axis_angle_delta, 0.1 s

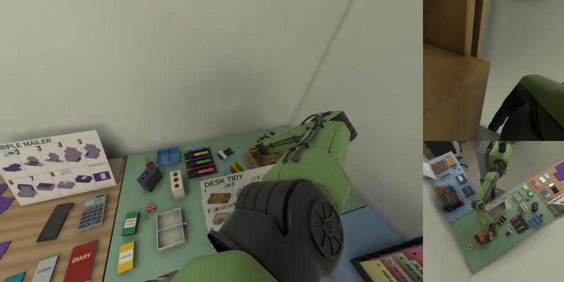R 201 -754 106, -50 -77 -40, 85 -52 -9, 11, tips 16 28 125, 15 64 126, 6 44 68, -10 42 60. Base. Head -49 46. Camera 103 -61 703, 46 -52 -72, -75 -66 0

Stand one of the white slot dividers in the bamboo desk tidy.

position: 0.0 0.0 0.0; rotation: -0.97 -0.12 0.20 0.3; gripper: 0.0; thumb: 0.1 0.6 -0.1; index: 0.1 -0.6 -0.2; middle: 0.0 0.0 0.0; ring: 0.0 0.0 0.0
base: 0.0 0.0 0.0
